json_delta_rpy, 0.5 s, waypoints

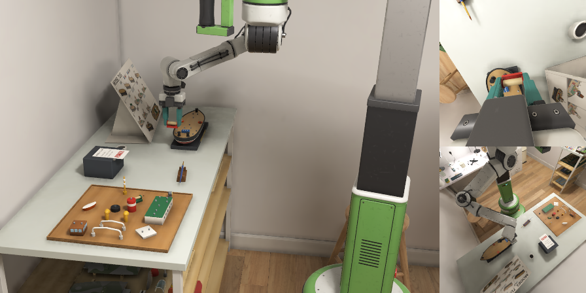R 738 -168 963, 0 0 -100, 98 19 0, 43. Base. Camera -148 1606 1692, 33 -86 -39, -93 -37 2

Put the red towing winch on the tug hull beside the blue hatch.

{"arm": {"position": {"x": -15.7, "y": -101.9, "z": -5.7}, "rotation": {"roll": -0.1, "pitch": 0.1, "yaw": 2.5}, "grip": 0.43}}
